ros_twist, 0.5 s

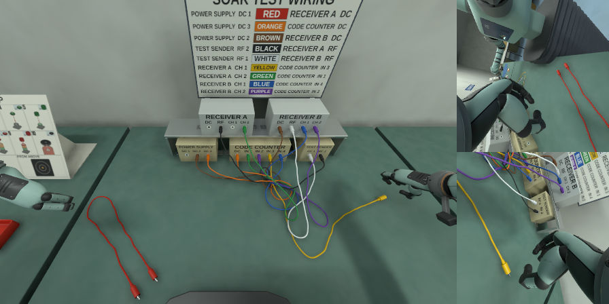R 435 -509 85, 17 -29 -94, 87 50 0, 14, tips 14 21 90, 14 58 91, 5 36 63. L 329 352 201, 32 -12 -94, 34 94 0, 8, tips 15 -24 91, 15 -54 92, 6 -36 62. Base. Head 0 39. Camera 150 0 554, 68 0 -73, 0 -100 0

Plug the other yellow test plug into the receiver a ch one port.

right_twist: {linear: {x: 0.016, y: -0.025, z: -0.063}, angular: {x: 0.00, y: 0.01, z: -0.32}}
right_gripper: {position: 0.014}
right_thumb: {thumb_x: 0.000, thumb_y: 0.000, thumb_z: 0.000}
right_index: {index_x: 0.000, index_y: 0.000, index_z: 0.000}
right_middle: {middle_x: 0.000, middle_y: 0.000, middle_z: 0.000}
left_twist: {linear: {x: 0.000, y: 0.000, z: 0.000}, angular: {x: 0.00, y: 0.00, z: 0.00}}
left_gripper: {position: 0.008}
left_thumb: {thumb_x: 0.000, thumb_y: 0.000, thumb_z: 0.000}
left_index: {index_x: 0.000, index_y: 0.000, index_z: 0.000}
left_middle: {middle_x: 0.000, middle_y: 0.000, middle_z: 0.000}
cmd_vel: {linear: {x: 0.000, y: 0.000}, angular: {z: 0.000}}
head: {pan: 0.00, tilt: 0.00}
